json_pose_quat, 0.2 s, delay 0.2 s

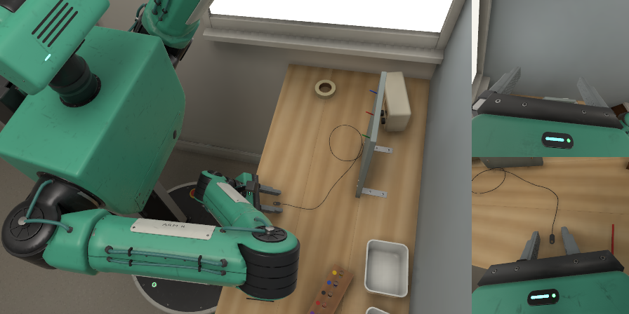R 377 77 816, 69 31 -65, 38 -93 -4, 42. L 511 445 1269, 92 -30 -25, -18 -89 41, 110. Camera 569 -298 1829, -30 41 -86, 92 35 -16
{"right": {"position": [0.377, 0.077, 0.816], "rotation": [0.098, -0.893, -0.166, -0.407], "gripper": 0.042}, "left": {"position": [0.511, 0.445, 1.269], "rotation": [0.225, 0.789, 0.046, 0.569], "gripper": 0.110}}

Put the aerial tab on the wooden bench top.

{"right": {"position": [0.378, 0.076, 0.819], "rotation": [0.098, -0.893, -0.165, -0.407]}, "left": {"position": [0.512, 0.444, 1.269], "rotation": [0.224, 0.789, 0.046, 0.570]}}
